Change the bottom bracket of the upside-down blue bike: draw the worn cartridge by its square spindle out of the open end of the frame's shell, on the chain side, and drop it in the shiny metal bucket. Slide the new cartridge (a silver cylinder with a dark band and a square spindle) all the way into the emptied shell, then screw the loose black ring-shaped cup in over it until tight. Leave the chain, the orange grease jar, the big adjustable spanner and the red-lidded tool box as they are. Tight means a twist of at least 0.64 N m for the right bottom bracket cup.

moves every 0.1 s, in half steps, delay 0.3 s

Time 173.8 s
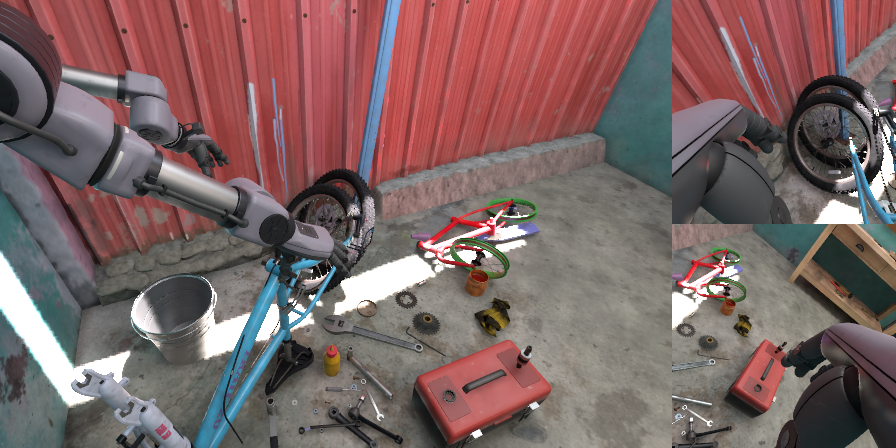C539 R491637381500600500592500538096t515488623i526605624m505606625r484606622l460602603e431528332 L426631461532595497499497400096t515512623i526395624m505394625r484394622l460398603e341542420

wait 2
R498502499
R496504495500502500500
R496506491
R494510487498502499500
R493512484498504499500
R488514481497506501500
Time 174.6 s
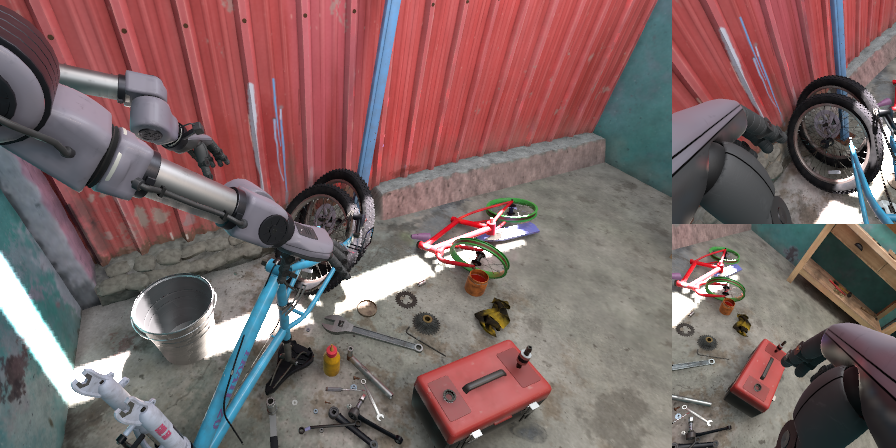C539 R490638380500600500593500537096t515488623i526605624m505606625r484606622l460602603e430528331 L425631461532595497499497400096t515512623i526395624m505394625r484394622l460398603e341542420

R490516475496506500500
R490518470497508498500
R490520468498508496500
R489520465496508495500
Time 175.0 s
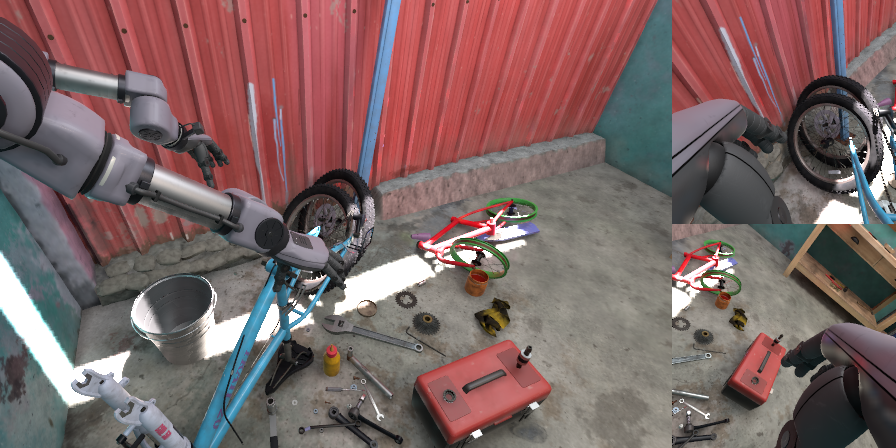C539 R488641376501600498594500534096t515488623i526605624m505606625r484606622l460602603e428530330 L425631461532595497499497400096t515512623i526395624m505394625r484394622l460398603e341542420

R492520460496510495500
R493518455496512495500
R495518452495512492500
R494518446496512491500
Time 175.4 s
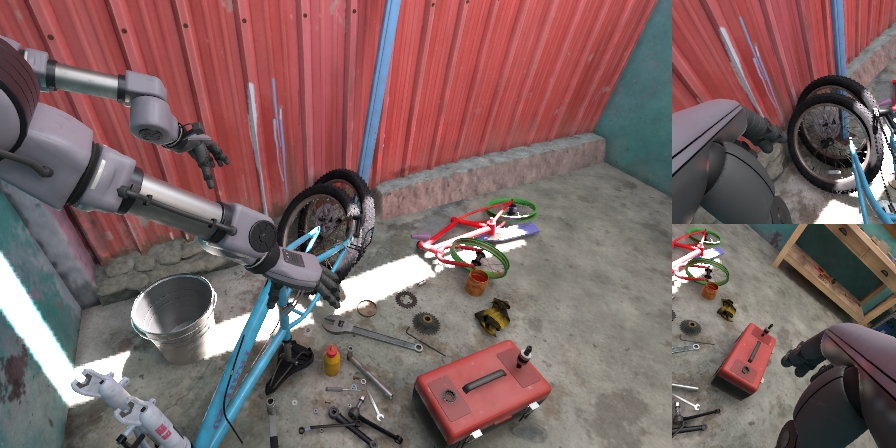C539 R486645368503600496596498527096t515488623i526605624m505606625r484606622l460602603e425532328 L425631461532595497499497400096t515512623i526395624m505394625r484394622l460398603e341542420

R500510448497512489500
R500508443497512486500
R503504443499512483500
R508498446500512481500
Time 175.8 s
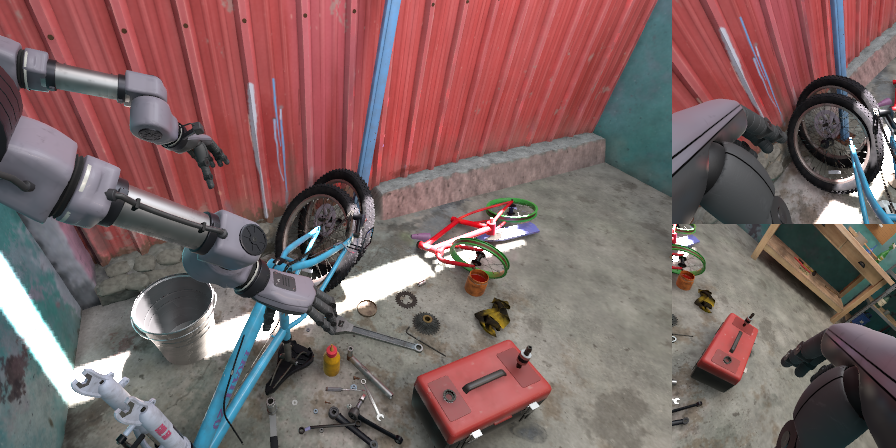C539 R486649356509599493598492518096t515488623i526605624m505606625r484606622l460602603e420535325 L426631461532595497499497400096t515512623i526395624m505394625r484394622l460398603e341542420

R509494444501510479500
R511486448504508479500
R514478452507508478500
R514472455509506475500
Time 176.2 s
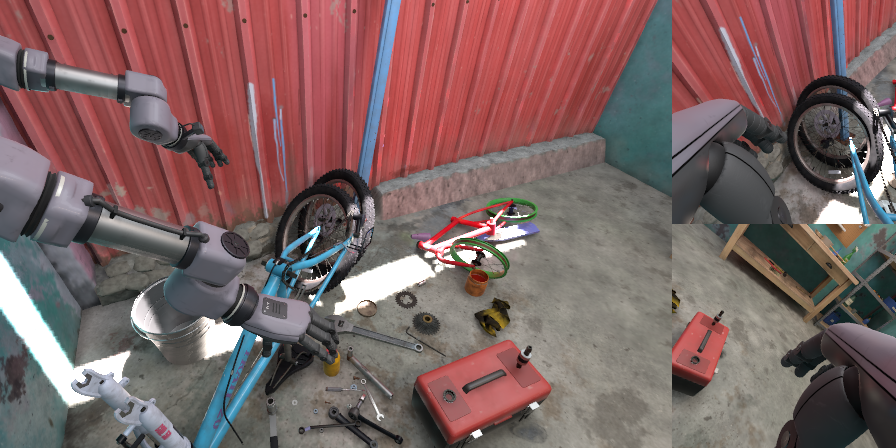C539 R488649344522597492597479510096t515488623i526605624m505606625r484606622l460602603e414538322 L426631461532595497499497400096t515512623i526395624m505394625r484394622l460398603e341542420

R516466463512502474500
R515458472513498475500
R517450477514496474500
R516442486517492473500
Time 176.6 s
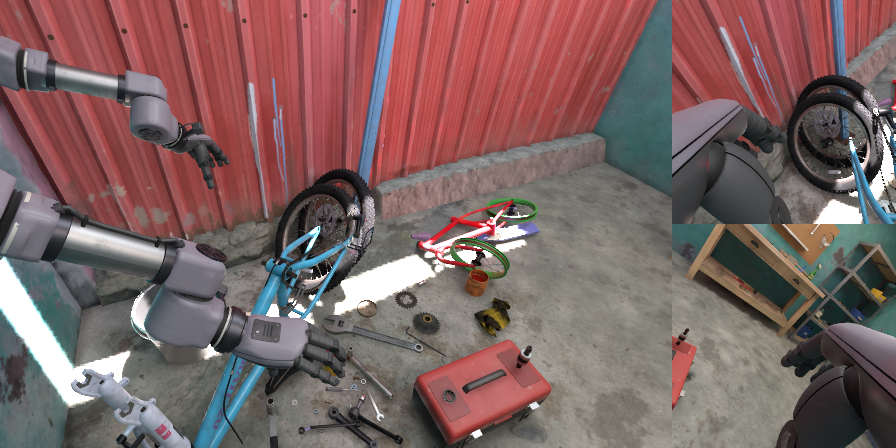C539 R491644335537593497593463505096t515488623i526605624m505606625r484606622l460602603e408540319 L426631461532595497499497400096t515512623i526395624m505394625r484394622l460398603e341542420

R520432498519488474500
R525420506518484471500
R530404516519480470500
R532392527519476467500
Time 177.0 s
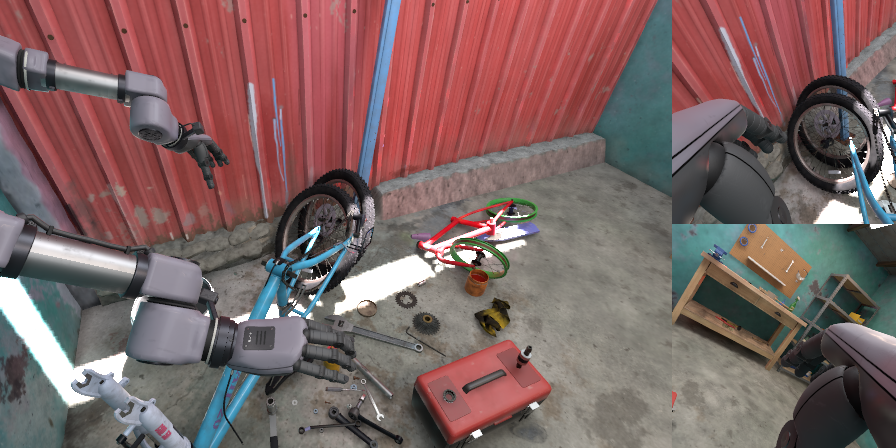C539 R496630331555583512583444504096t515488623i526605624m505606625r484606622l460602603e398542313 L425631461532595497499497400096t515512623i526395624m505394625r484394622l460398603e341542420

R536378537517470466500
R532364546515466465500
R524358555512462463500
R510358563509456463500
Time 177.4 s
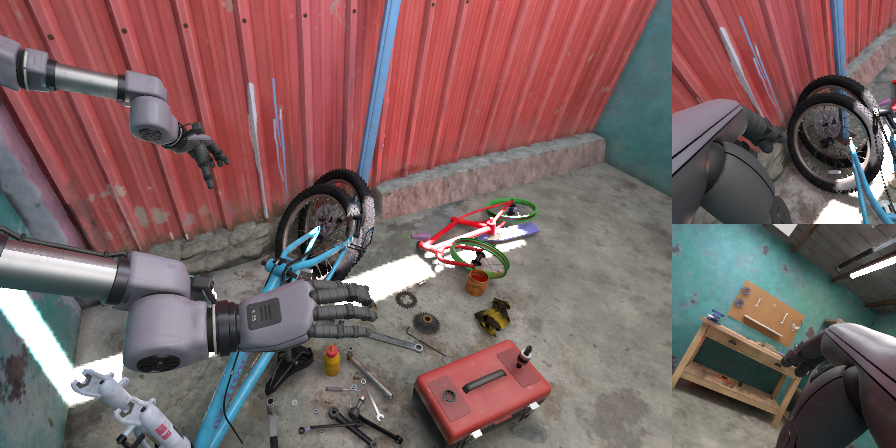C539 R504605338568565533566426509096t515488623i526605624m505606625r484606622l460602603e394543309 L425631461532595497499497400096t515512623i526395624m505394625r484394622l460398603e341542420

R499356570506452464500
R484372568500452469500
R469386568495450473500
R457400565491450478500
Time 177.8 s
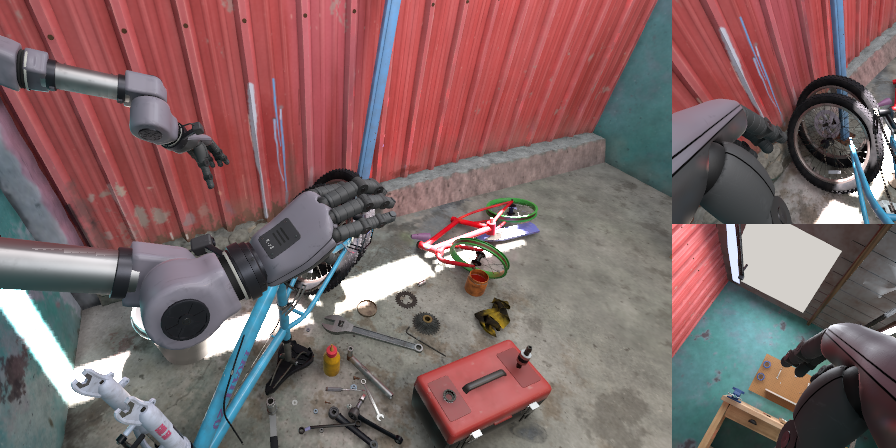C539 R506573352568544558540411522096t515488623i526605624m505606625r484606622l460602603e395543304 L426631461532595497499497400096t515512623i526395624m505394625r484394622l460398603e341542420

R448422560487452483500
R444442552482454487500
R444458545478458491500
R444474536474462493500
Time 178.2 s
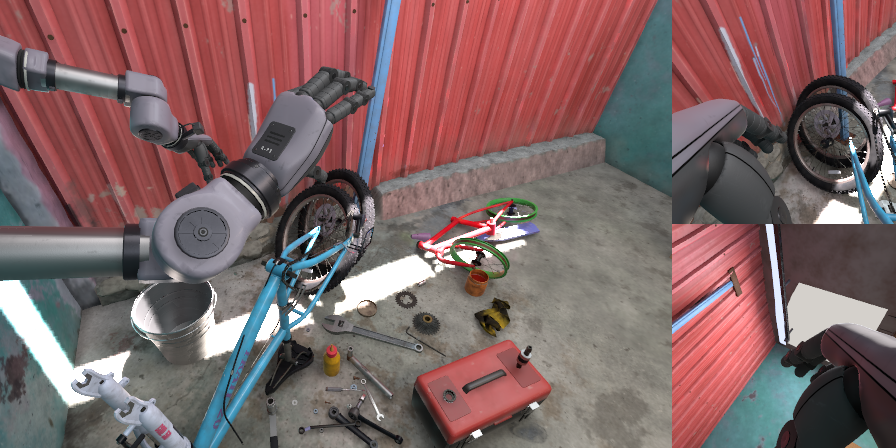C539 R496552367550540577514409539096t515488623i526605624m505606625r484606622l460602603e397542300 L426631461532595497499497400096t515512623i526395624m505394625r484394622l460398603e341542420

R447486528472468496500
R452496520469472500500
R459504512469478500500
R465508506468482501500
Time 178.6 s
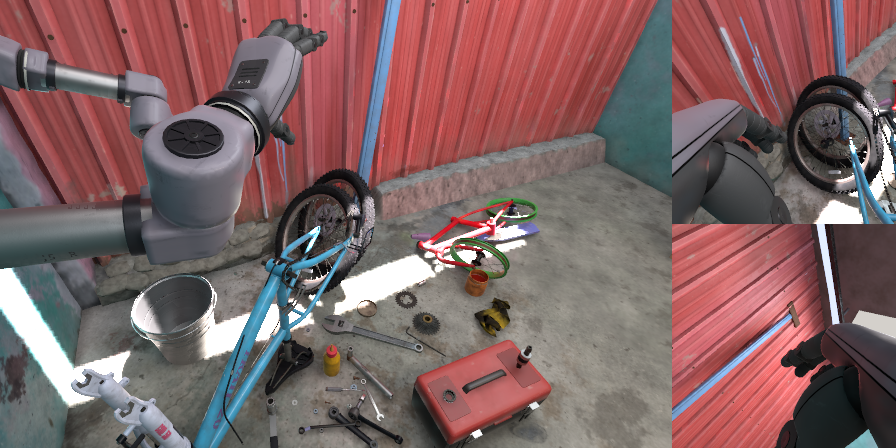C539 R483546376531554578496419558096t515488623i526605624m505606625r484606622l460602603e399541297 L426631461532595497499497400096t515512623i526395624m505394625r484394622l460398603e341542420

R471512501470486502500
R479514496473490502500
R483514494473494502500
R486514491475496503500
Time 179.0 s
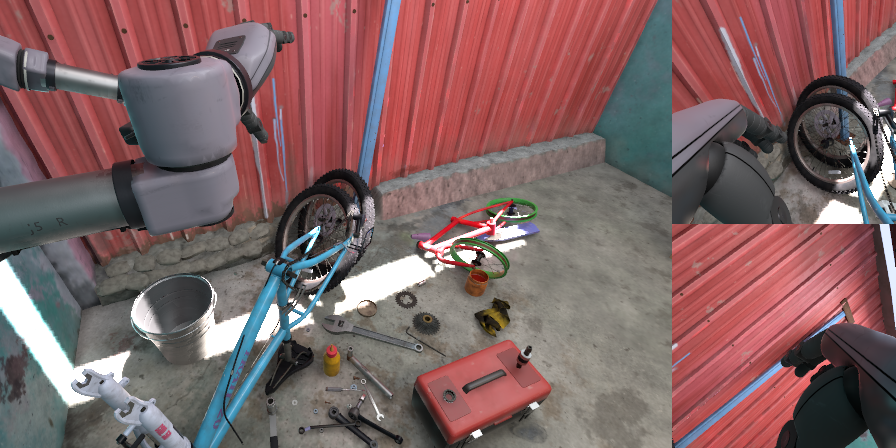C539 R475549377521570568489433573096t515488623i526605624m505606625r484606622l460602603e401541294 L426631461532595497499497400096t515512623i526395624m505394625r484394622l460398603e341542420

R492514490477498502500
R495512490480500502500
R495510490483500501500
R495508492487500501500
